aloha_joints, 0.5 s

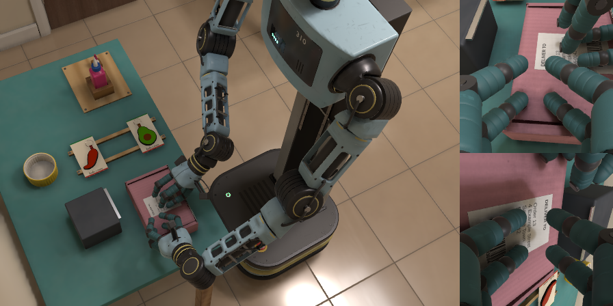R joints 20 4 -67 79 -26 -65 75, 482 33 77, 74 1 -67, 67 1 74, 15, tips 19 -16 131, 19 16 131, -19 16 131, -19 -16 131. L joints 37 13 -26 31 94 -75 -25, 528 96 83, 4 -88 -48, -100 -1 -6, 13, tips 18 15 131, 19 -15 131, -19 -15 131, -19 15 131. Torso joints 851. Base. Camera 757 658 1574, -30 -39 -87, -86 51 7
[0.654, 0.223, -0.458, 0.533, 1.633, -1.302, -0.430, 0.12, 0.018, 0.015, 0.131, 0.019, -0.015, 0.131, -0.019, -0.015, 0.131, -0.019, 0.015, 0.131, 0.342, 0.077, -1.162, 1.385, -0.462, -1.139, 1.314, 0.14, 0.019, -0.016, 0.131, 0.019, 0.016, 0.131, -0.019, 0.016, 0.131, -0.019, -0.016, 0.131, 0.851, 0.000, 0.000, 0.000]

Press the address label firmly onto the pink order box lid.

[0.664, 0.215, -0.459, 0.506, 1.631, -1.299, -0.446, 0.12, 0.018, 0.015, 0.131, 0.019, -0.015, 0.131, -0.019, -0.015, 0.131, -0.019, 0.016, 0.132, 0.287, 0.096, -1.184, 1.450, -0.506, -1.181, 1.332, 0.15, 0.019, -0.016, 0.131, 0.019, 0.016, 0.131, -0.019, 0.016, 0.131, -0.019, -0.016, 0.131, 0.851, 0.000, 0.000, 0.000]
